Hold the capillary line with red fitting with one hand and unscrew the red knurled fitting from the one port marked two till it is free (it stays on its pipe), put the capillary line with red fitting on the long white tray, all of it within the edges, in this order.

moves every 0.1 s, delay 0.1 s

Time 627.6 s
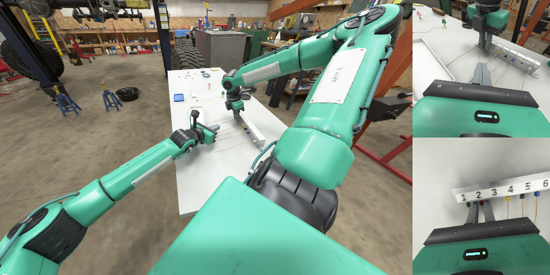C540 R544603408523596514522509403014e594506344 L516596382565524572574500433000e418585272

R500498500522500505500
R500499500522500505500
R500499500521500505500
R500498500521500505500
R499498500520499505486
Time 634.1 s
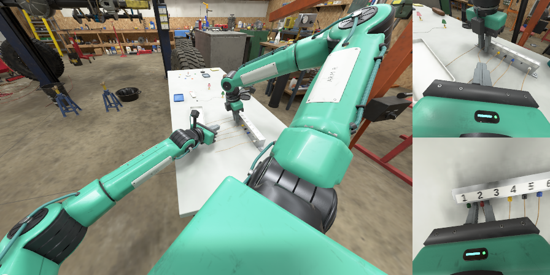C540 R543603409525597505523499403015e590508349 L516596382565524572574500433000e418585273

hold
hold
R500499498
hold
hold
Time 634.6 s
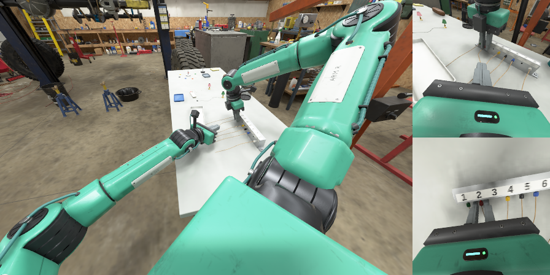C540 R544602408525597506523500403014e591507348 L516596382565524572574500433000e418585273

hold
hold
R500499499
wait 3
R501498496
R501499494
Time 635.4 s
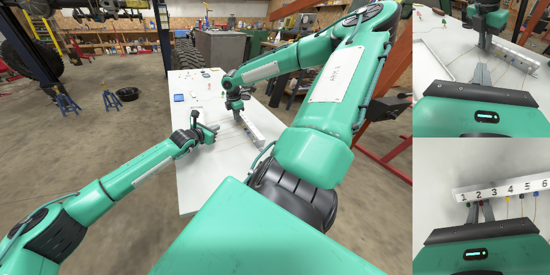C540 R544602408525597506523500403014e591507348 L516596382565524572574500433000e418585273

R501502495
R501505496
R501507497
R500508498
R499505502e495505507
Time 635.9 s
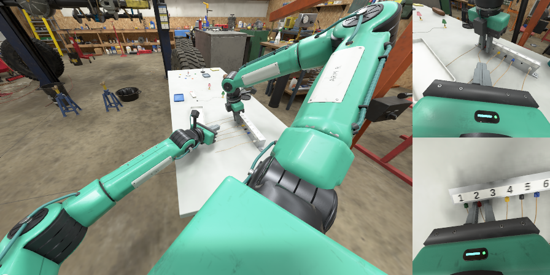C540 R544605407525597506523500403014e591508349 L516596382565524572574500433000e418585273

R498501506
R498496506
R499493502
R500490501
R500489501
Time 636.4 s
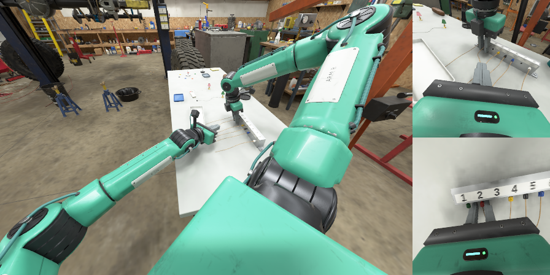C540 R543604409525597505523499403015e590508350 L516596382565524572574500433000e418585273

R501492499
R501495497
R501497497
hold
hold
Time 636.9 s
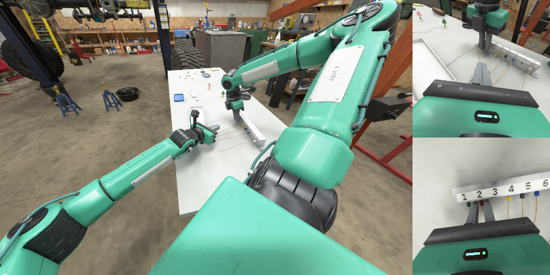C540 R544602408525597506523500403014e590507348 L516596382565524572574500433000e418585273

hold
hold
R499500498509500502500
R499501499518500504500
R500499499522500505500
R500498500522500505500
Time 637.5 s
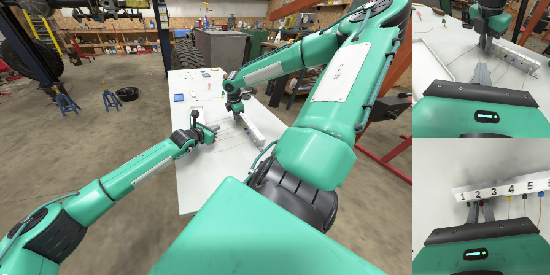C540 R543603408522595522522517404014e592502343 L516596382565524572574500433000e418585273

R499499500522500506500
R499499500521500506500
R500498500521500505500
R500497500521500505486
R499498499514500503500
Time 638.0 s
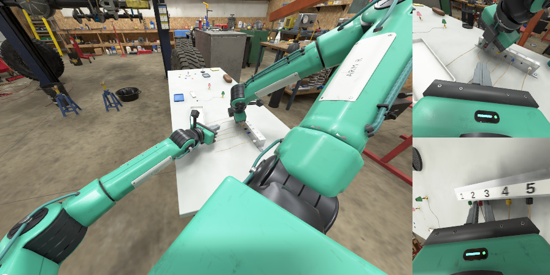C540 R543603409514581557519555418014e597501337 L516596382565524572574500433000e418585273

hold
R499499498500500500500
R500499498497500500500
R501500497489500497500
R501500497480500495500
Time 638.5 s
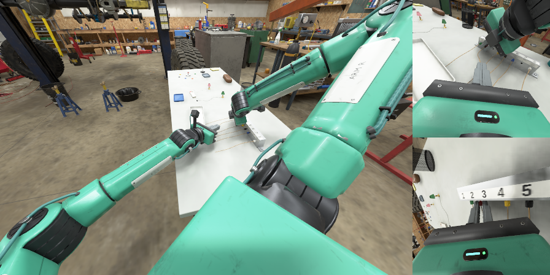C540 R543602409512577563518561423008e597501336 L516596382565524572574500433000e418585273

R500500497475500494500
R500500497475500494500
R500500497476499494500
R500499497476499494500
R500499497476500494500
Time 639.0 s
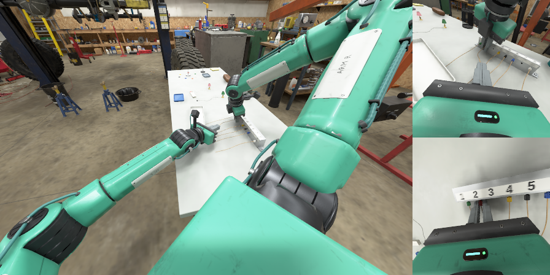C540 R543603408522595522522517404008e588500344 L516596382565524572574500433000e418585273

R500499497475500495500
R500498498476499495500
R500498498476499495500
R500498498476500494500
R500498498477500494500e473519526
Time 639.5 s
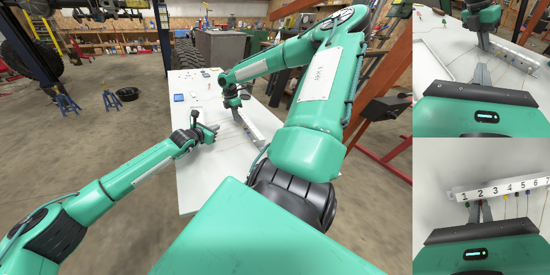C540 R543603407532592477522469407008e580512359 L516596382565524572574500433000e418585273

R500498499486500497500
hold
hold
hold
R498499500500500499500 L498499498
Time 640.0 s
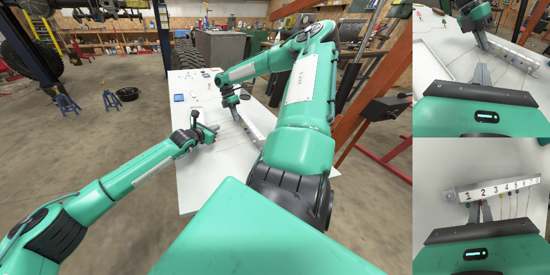C540 R543603407535585461520453414008e576515362 L516596382565524572574500433000e418585273

R497499499 L495499497
R496498499 L494499497
R496498498 L495498497
R496498498 L497498497
R496499498 L497498497
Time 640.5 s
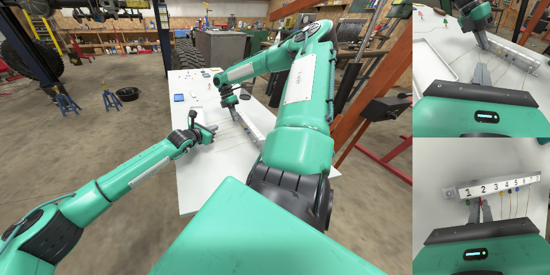C540 R541603407536585461520453414008e574514363 L513596381565524572574500433000e416585272

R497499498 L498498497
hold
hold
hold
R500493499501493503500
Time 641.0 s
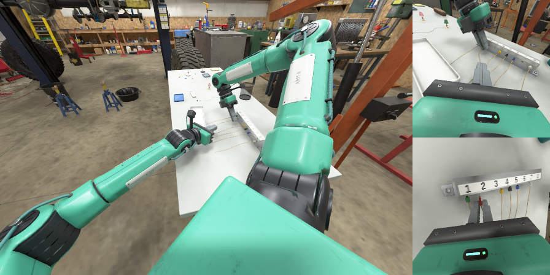C540 R540603407536585461520453414008e574514363 L513596381565524572574500433000e416585271

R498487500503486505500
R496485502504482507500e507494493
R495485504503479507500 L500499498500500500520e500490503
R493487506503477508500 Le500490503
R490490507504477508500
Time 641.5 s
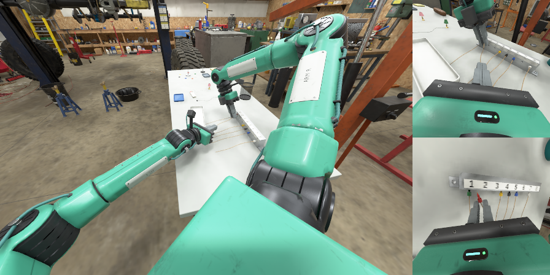C540 R539597408536590474545459421009e578512360 L512596381565524572574500433005e415583272

R490492507504478508500 L501499498
R489493508503480507500 L499497496500500500515
R487493510502485506500 L489491485499499501500
R482493512502489505500 L478485473497496502515
R474492515502487505500e484500509 L473479469494491503500
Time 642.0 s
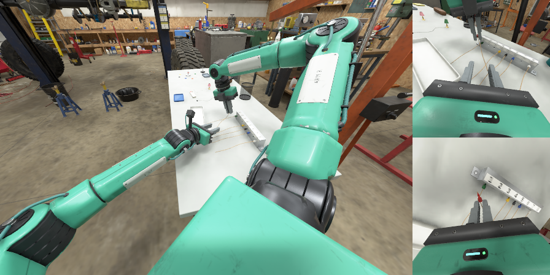C540 R531593414529595493578472443007e581513358 L509594378564526573575500434045e409586268

R466492519503484506500e478499511 L475475471492487505500
R461493521504482507500e476500512 L477472474490485506500
R459495522504481507500e475501512 L479470476490484506500
R456496521503480508500e473502512 L481468477490485506500
R455498520503480508500 L483471480491487506500
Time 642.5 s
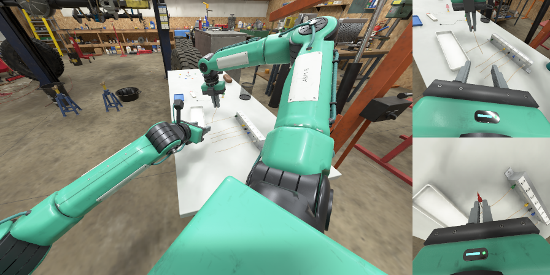C540 R514590424521598504593482467007e572513363 L497582365544541580588499452050e404585265

R455501519504480508500 L490482488495492504500
R457505517504481508500 L497493495
R464510513503483507500
R474513509502487506500
R487509504502492504500 L501499499500499500500
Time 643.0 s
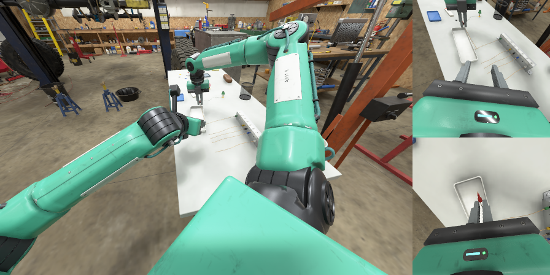C540 R490593435504599515600496503007e558516369 L492574360532550581593500463050e403576266

hold
L501498498500500500500
hold
hold
R500499499
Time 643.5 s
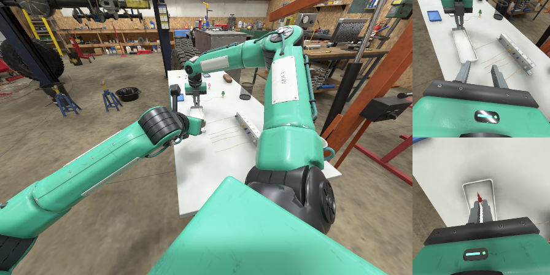C540 R488595436500599516600498508007e559517370 L493574360531550581593500464050e403576266

hold
R499503497500504500500
R498512495500512500500
R497518494500514500500
R497520495500509500500
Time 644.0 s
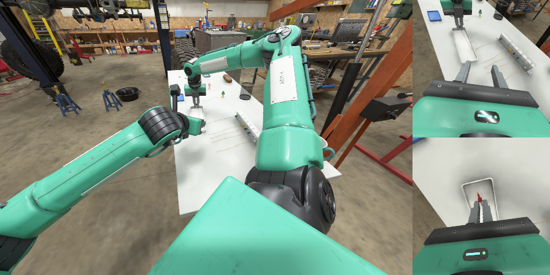C540 R487599435502599516600498497007e556517371 L493574360531550581593500464050e403576266

R498517496500504500500
R500512497
R501506498500500500510
R500502499500500500507
R500501499
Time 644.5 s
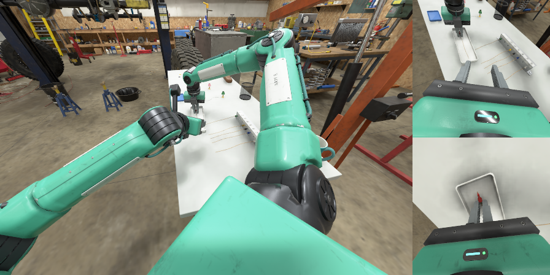C540 R487606434503599515600498491017e554519372 L493574360531550581593500464050e403576266

hold
hold
hold
hold
R500488498e498494498
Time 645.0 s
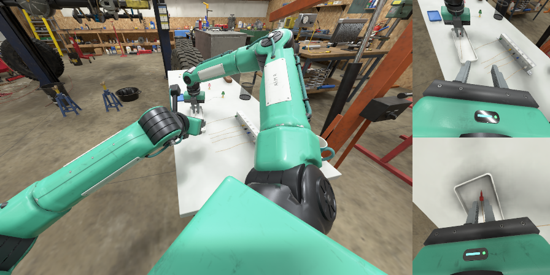C540 R487606434503599515600498491014e554519372 L493574360531550581593500464050e403576266

R501473496501500500500e501488495
R502458494503500501500
R506450492504500502540
R513449489505499503540
R519453485506499504533
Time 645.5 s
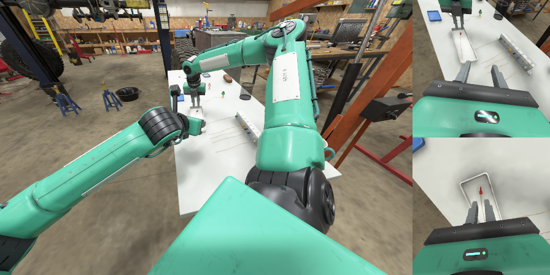C540 R488591432501598519600500491027e560513368 L493574360531550581593500464050e403576266

R525464479505500504500
R527473476505500503500e542504483
R518486484
hold
hold
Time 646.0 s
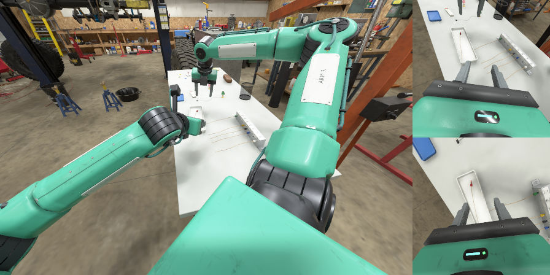C540 R499573423495596527599508492060e580513359 L492574360531550581593500464050e402576267

R499500499
L501499498
hold
R501499498
hold
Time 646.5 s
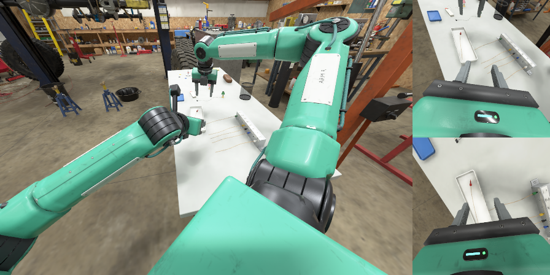C540 R499574423496596527599507492060e580513359 L493574360531550581593500464050e403576266

hold
hold
hold
hold
hold
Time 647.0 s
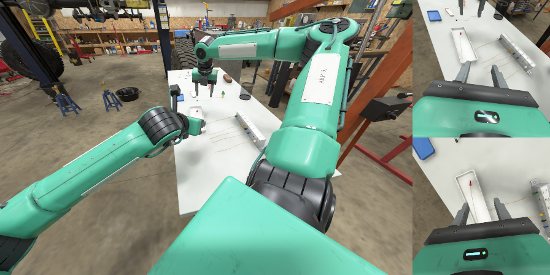C540 R499574423496596527599507492060e580513359 L492574360531550581593500464050e403576266

hold
hold
hold
hold
hold
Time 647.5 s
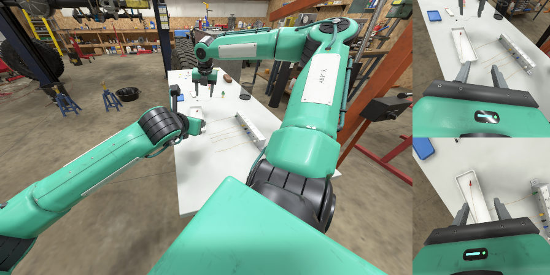C540 R499574423496596527599507492060e580513359 L492574360531550581593500464050e403576266

done
